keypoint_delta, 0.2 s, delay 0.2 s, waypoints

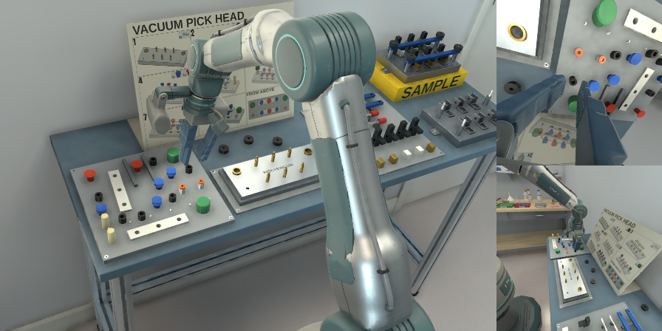R -55 776 859, -16 98 -8, -88 -17 -45, 24. Camera 824, 7 67 74, 99 -11 0

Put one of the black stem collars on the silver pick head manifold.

R500504499500501501500501501
